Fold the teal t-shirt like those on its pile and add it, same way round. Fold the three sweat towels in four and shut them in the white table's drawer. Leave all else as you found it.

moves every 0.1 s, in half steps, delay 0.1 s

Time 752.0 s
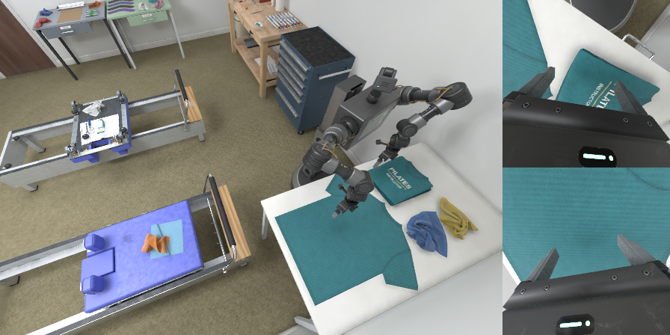C557 R618782357500600500581500558110e568694387 L700784439500600500581500559110e743672460

hold
B500500503
B500500511
B500500522
R504500500 B500500533
L504500502 B500500544
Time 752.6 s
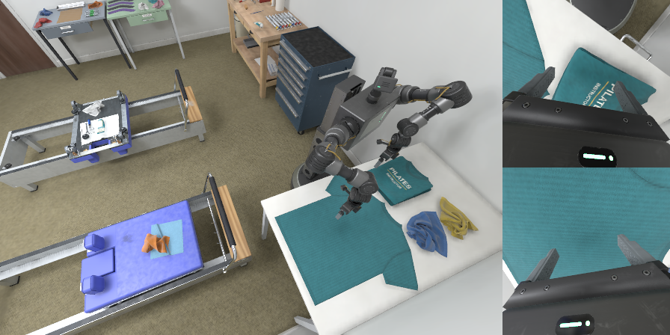C557 R624782356500600500579500562110e572694384 L703784440500600500578500562110e744672462

R504498500 B500500554
B500500562
B500500567
R502500502 B500500574
B500500579
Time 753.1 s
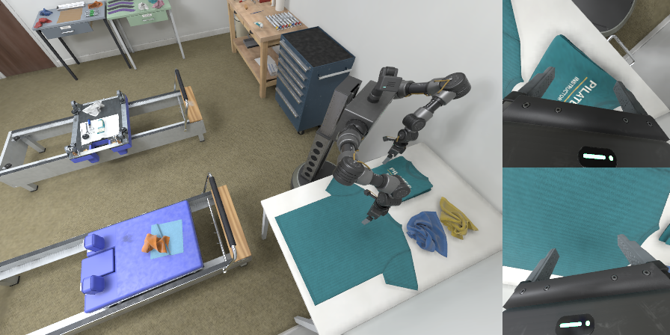C557 R658782351500600500564500577110e599694369 L717784450500600500564500577110e752672479

B500500581
R502498500 B500500583
B500500583
B500500579
B500500576
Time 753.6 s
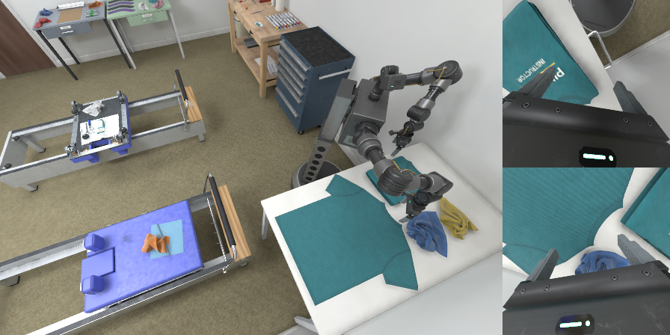C557 R706782356500600500538500592110e643694356 L732784468500600500538500593110e757672506

B500500572
B500500567
B500500559
R498500500 B500500548
B500500538
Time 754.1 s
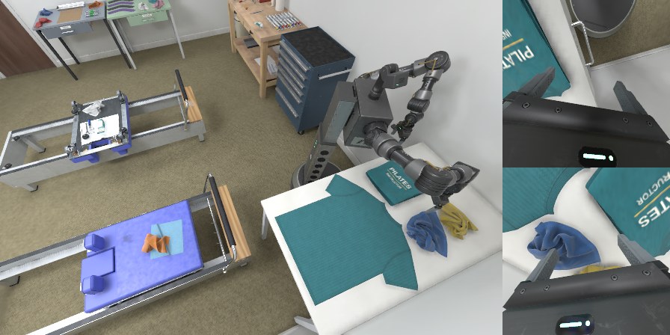C557 R741782371500600500515500599110e682694355 L740784486500600500515500599110e755672529

R496500498 B500500528
B500500518
L500500498
R498500500
hold
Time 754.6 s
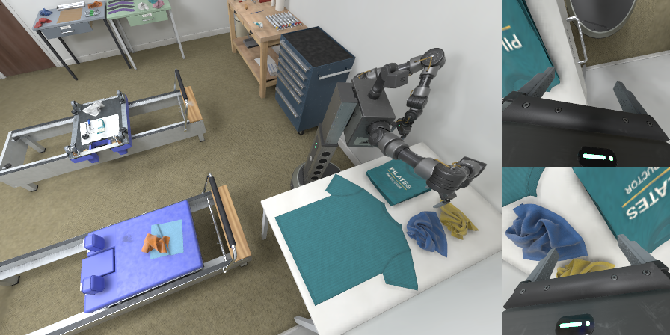C557 R751782377500600500508500600110e696694357 L742784492500600500507500600110e753672538

hold
hold
R500498500
hold
hold
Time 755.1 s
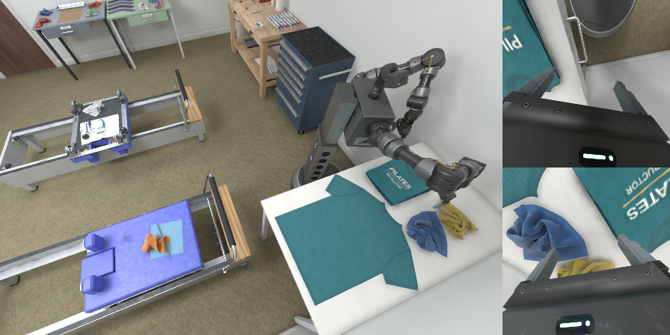C557 R750782376500600500508500600110e695694357 L742784491500600500507500600110e753672537

hold
B497500500
B488500500
B476500501
B465500501
B455500501
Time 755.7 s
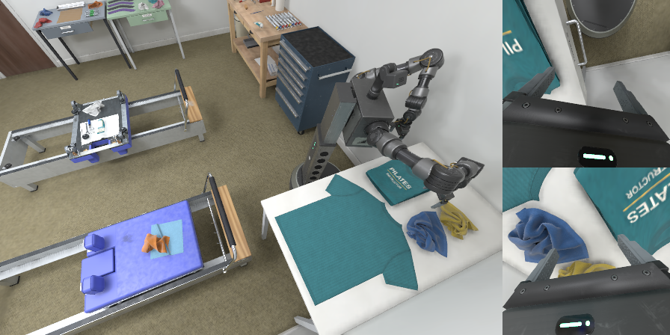C557 R747782376499600500508500600110e691694357 L738784492500600500507500600110e748672538

B446500501
B438500501
B435500502
B433500502
B432500502
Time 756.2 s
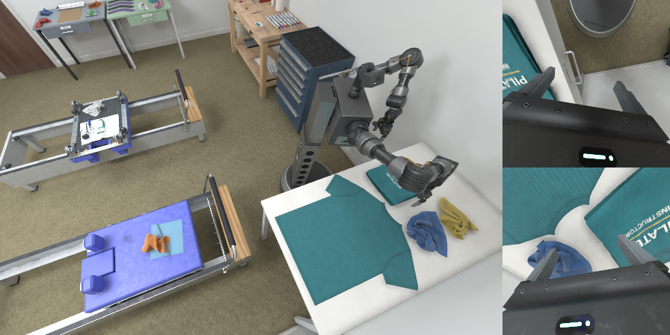C557 R718782379500600500507500600110e663694360 L708784494500600500507500600110e719672540

B434500501
B438500501
B444500501
B452500501
B463500501
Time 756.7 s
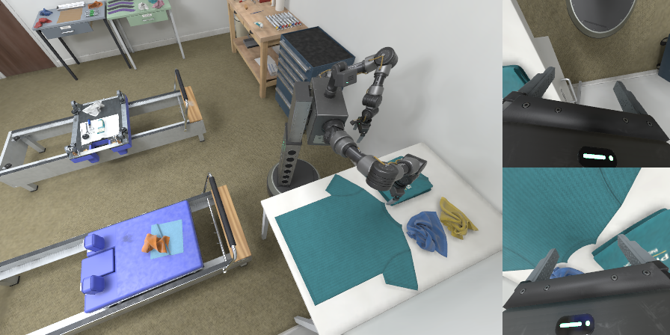C557 R685782382500600500507500600110e630694362 L675784497500600500507500600110e686672543

B474500501
B486500501
B496500498
B500500492
B501500483
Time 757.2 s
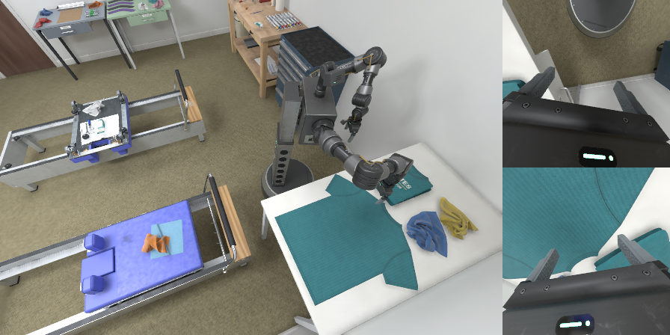C557 R673782383500600500507500600110e618694363 L663784498500600500506500600110e674672544

B500500473
R494498498 B500500464
B500500456
B500500449
R500500500 L500500498 B500500442
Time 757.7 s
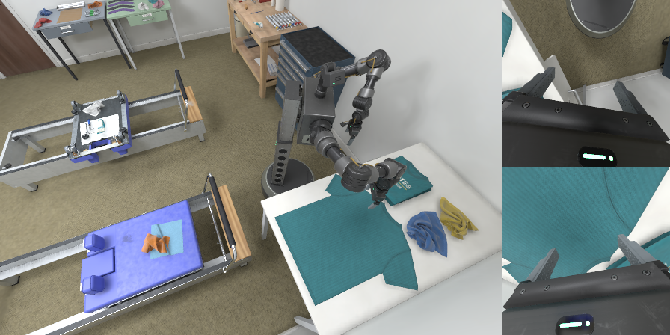C557 R659782374500600500517500599110e602694360 L661784490500600500517500599110e676672535

B500500435
B500500430
R496500500 B500500426
B500500421
B500500418
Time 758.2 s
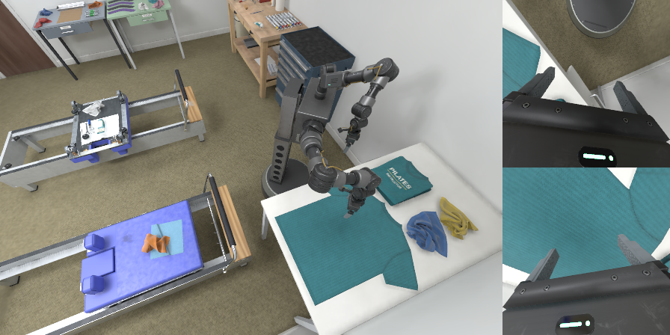C557 R623782361500600500540500592110e565694361 L653784472500600500540500592110e678672512

B500500416
B500500415
B500500415
B500500414
B500500418
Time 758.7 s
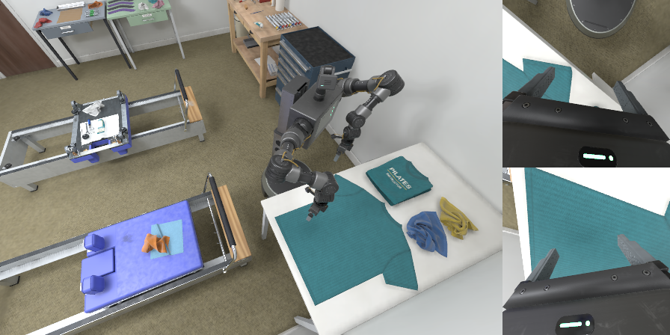C557 R575782356500600500566500575110e519694374 L637784454500600500566500576110e673672484

B500500420
B500500423
B500500428
B500500434
B500500441
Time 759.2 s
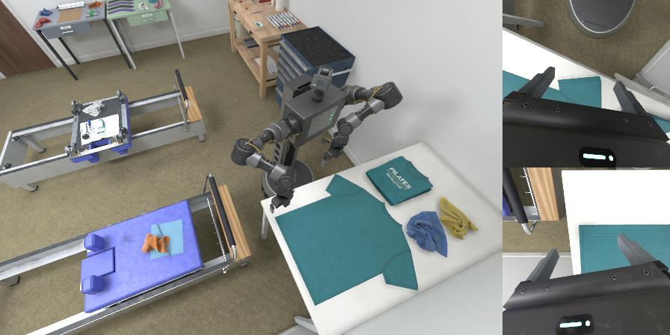C557 R530782366500600500584500554110e482694399 L617784442500600500584500554110e661672461

B500500447
R502498500 B500500455
L502500500 B500500462
R504500498 B500500471
B500500481
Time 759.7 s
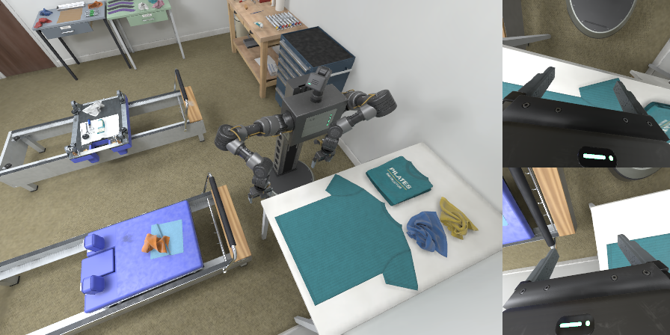C557 R504782379500600500593500537110e463694420 L604784437500600500593500537110e650672448

B500500490
R504498500 L504500500
hold
hold
R500500500
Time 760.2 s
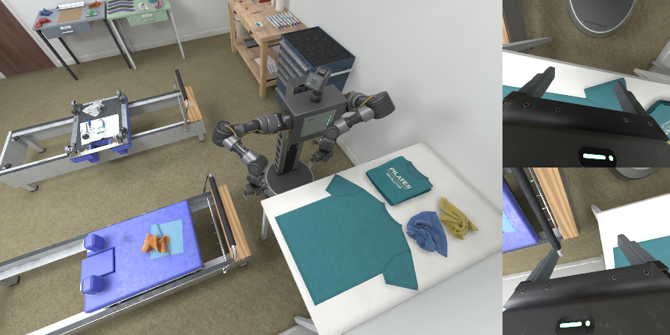C557 R500782382500600500594500534110e460694424 L601784437500600500594500534110e648672445

hold
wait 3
R498500500
R496500500500500498500
R492500500
R488500500498498496500e486506516
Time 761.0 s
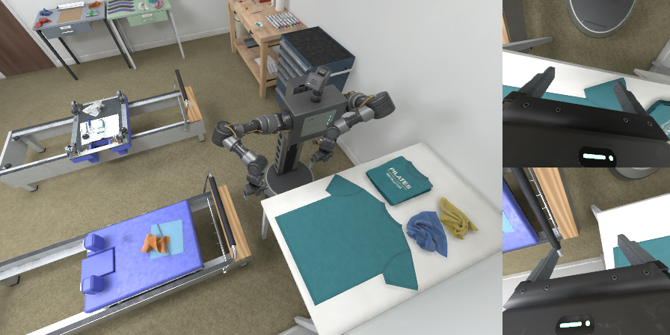C557 R499782381501600500594499534110e459694424 L601784437500600500594500534110e648672445

R484500500498498494500e482508520
R482500502498496494500e480512522
R480504502496496494500e478516524
R480506502496494492500e476520526
R482508502496494490500e474524528
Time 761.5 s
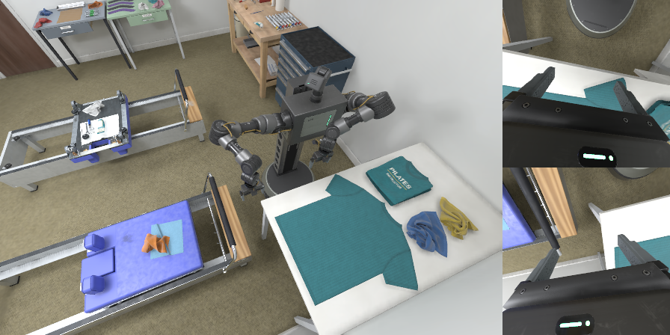C557 R495783382506600498593495537110e455697429 L601784437500600500594500534110e648672446

R482512502496492488500e474530528
R486516500496490486500e474536526
R490518500496488484500e474540526
R496522500494488484500e476546524
R502526498494484484500e478554518
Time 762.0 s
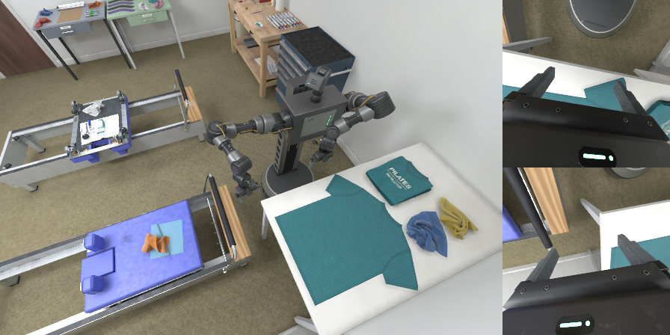C557 R491786382519598495588485545110e448706436 L601784437500600500594500534110e648672445

R510530496494482484500
R518532494492478482500e486560508
R528534490490476480500e490564504
R538532486488472480500e498564494
R548530484488470482500e502562484
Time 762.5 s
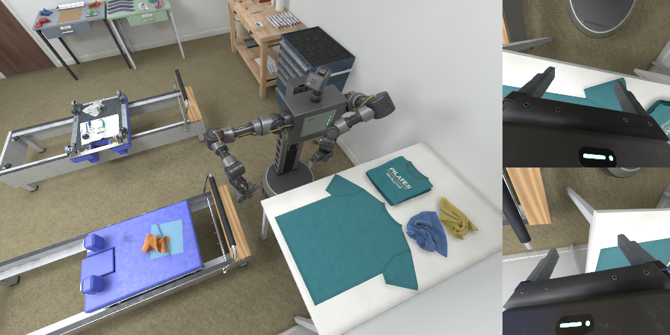C557 R495795380536593494575475562110e443721439 L601784437500600500594500534110e648672445

R558528480486466482500e506564478
R566526476484464482500e514560470
R574520472482462482500e520552460
R582516470482460484500e528542454
R584510472480460488500e532536448
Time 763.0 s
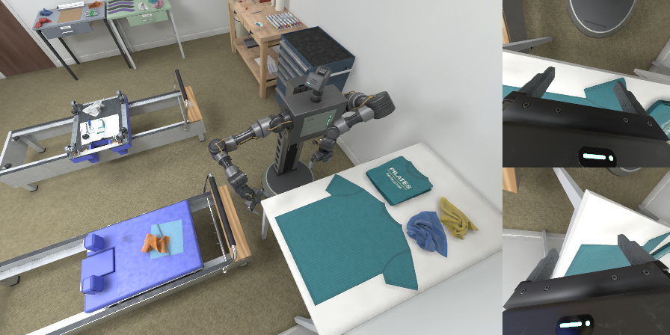C557 R512801374553585496546475585110e446736432 L601784437500600500594500534110e648671445

R584506474480458492500e538528444
R582506478484460494500e542516442
R580506482486462498500e546506438
R572506490488464504500e548500440
R562506496492468508500e548488442
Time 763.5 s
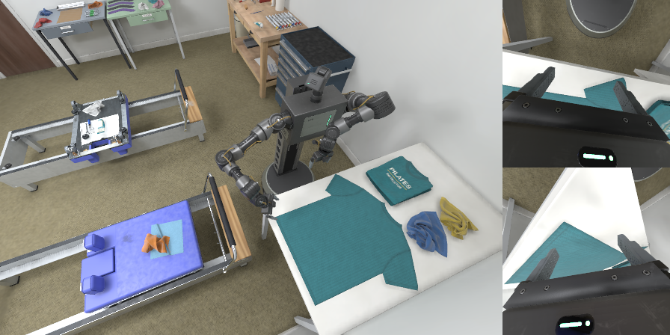C557 R533803368557582504511487599110e457743417 L601784437500600500594500534110e648672446

R554506498494470512500e550476444
R542506498494472516500e550468448
R530504496492474520500e550462448
R518500494492478522500e546454458
R510494490492478524500e546450462
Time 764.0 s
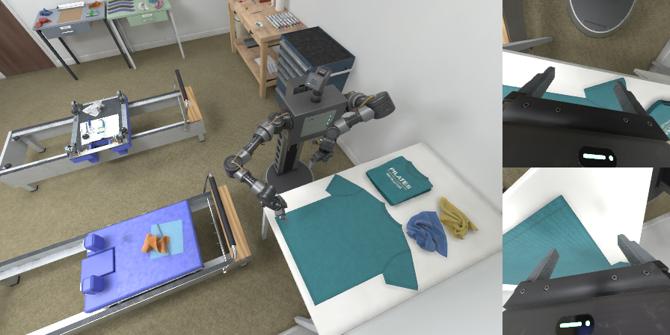C557 R545805368544589512486493599110e470737403 L601784437500600500594500534110e648672446

R500490486490480524500e544448468 Le500500500
R492486484490484524500e538450474
R486482482490486522500e536442480
R480484482492486522500e532448484
R478478480490490522500e532448488
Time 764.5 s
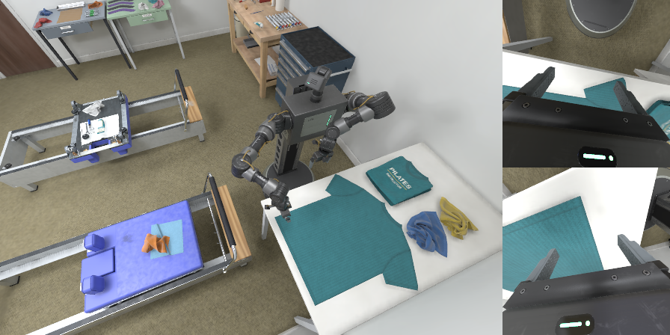C557 R543802364523597510471497596110e481723395 L601784437500600500594500534110e648672445

R476476480490492520500e528452492
R476476482492492518500e526454494
R476478482492494516500e522462496
R478480484494496514500e518466498
R482484488494498512500e514472500
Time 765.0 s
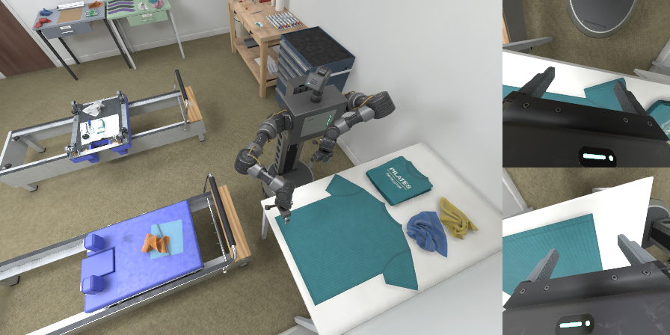C557 R537796358506600503465500594110e487711394 L601784437500600500594500534110e648672446

R486484490496498510500e510480500
R490490494496498506500e508486500
R494494496
R498498500
hold
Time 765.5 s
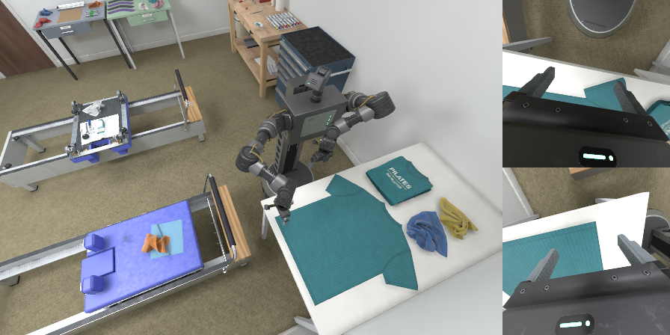C557 R534793356500600500464500593110e489706394 L601784437500600500594500534110e648672446

hold
R500500500500500502497 L502500500500498500497
R500502500 L508504500500492500500
R500506500500500500490 L514508500500486500490
R500508500 L524514498500476500500
R500512500500500500493 L530518496500466500493
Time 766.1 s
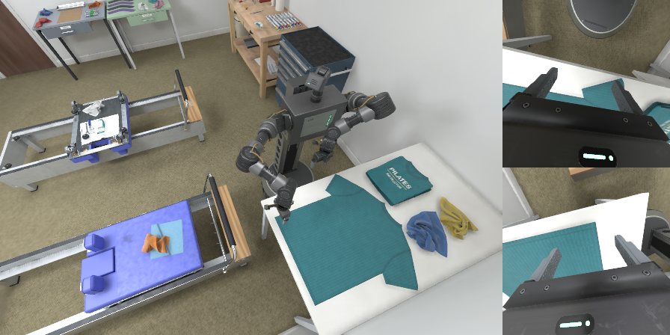C557 R534794356500600500464500593100e490706394 L603785437500600500592500539100e649672445

R502512500 L534520496500464500500
R502512502500500500494 L534520498500464500494
R500512502 L534520498500464500500
R498512500500500500493 L534520498500462500493
R500512500 L534522498500462500500
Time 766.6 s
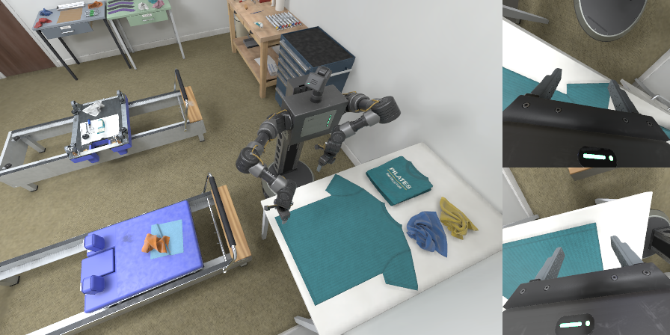C557 R534797357500600500464500593087e490708393 L611790436500600500576500565087e656676442

R502514500500500500493 L534520496500464500493e522512494
R502514500 L534520498500464500500
R500512500500500500494 L534520498500464500494
R498510500 L532520498500464500500
R500512500500500500493 L532520496500464500493
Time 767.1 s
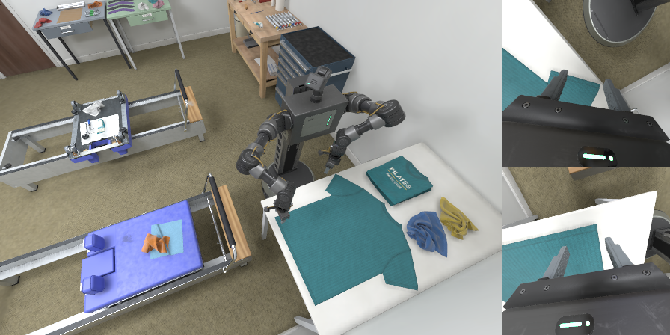C557 R534800356500600500464500593067e490710393 L619795435500600500550500587067e663680440

R500514502 L532520496500464500500
R500512502500500500493 L534520498500464500493
R500512500 L534520498500464500500
R500512500500500500494 L534520496500464500494e524512498
R500512500 L534520498500464498500e522512498
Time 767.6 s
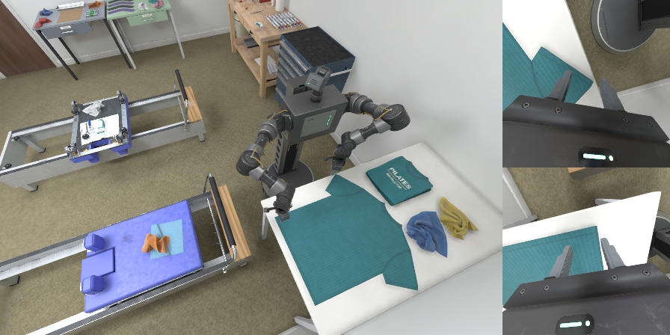C557 R534804356500600500464500593053e490712392 L628800435499600500519500598053e671685438

R500512500500500500493 L534520498500462498493e526516498
R500514502 L532520498500462500500
R502512502500500500493 L534520496500464500493e540526498
R500512500 L534520496500466500500e540530498
R500512500500500502497 L532520498500466500497e544532500
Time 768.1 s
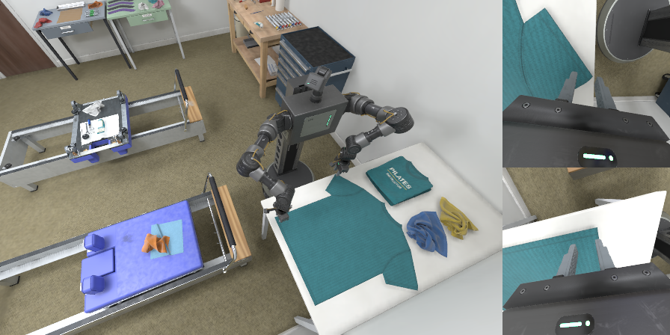C557 R534807357500600500464500593033e490714392 L637806434500600500486500599033e679690438

R500510500 L526516498500470500500e540532500
R500506500500500500500 L518512498498478500500e532528500
R500502500 L510504498e516514500
L504502502500496500500
hold
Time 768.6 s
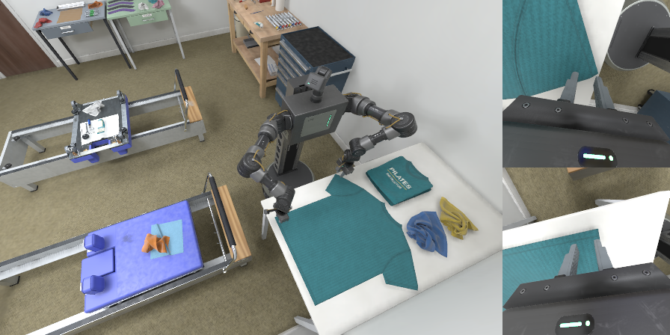C557 R534809356499600500464500593030e491715391 L643810433499600500464500593030e687697438

L500500500
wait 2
R500502500 L500502500
R502508500 L500506500
R502512502 L500510500
R502512502 L500512500
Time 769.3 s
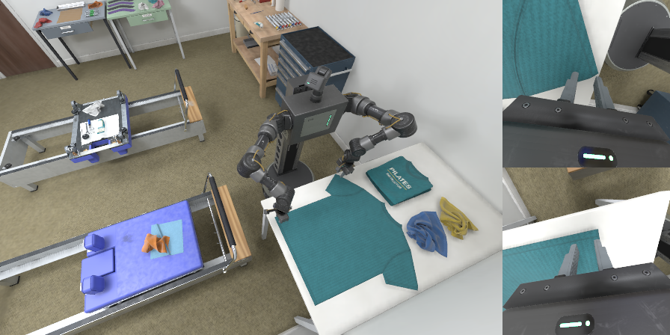C557 R534810357500600500464500593030e491715391 L643810433500600500463500593030e688698438

R500510500 L500512500
R500510500 L500512502500502498500
R502512500 L500512502
R502512500 L500512500
R502512500 L500510500
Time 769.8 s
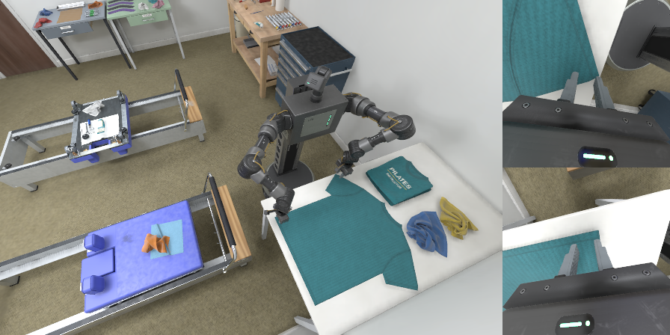C557 R535813357500600500464500593030e492717390 L643813433500600500464500593030e687701436

R502510500 L500510500
R502510502 L500512500
R500512502 L500512500e504520496
R500512502 L500510500e510522498
R500512500 L500510500e512524498
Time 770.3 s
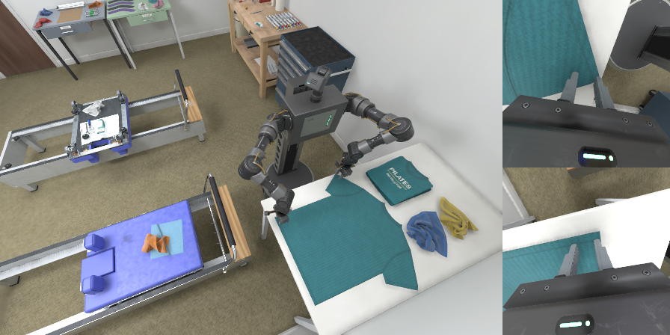C557 R535816357500600500464500593030e492719390 L643816433501600500464500593030e687704435

R502512500 L500512500e512524498
R502510500 L500512500e506518498
R500510500 L500512502
R500510500 L500512500
R500512500 L500512500
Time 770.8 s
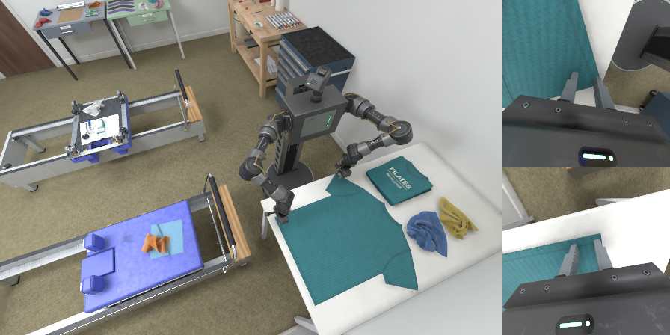C557 R535819357499600500464500593030e493721390 L643819433500600500464500593030e689709435

R500512500e504500498 L500510500
R500500500e500500500 L500500500
hold
hold
hold
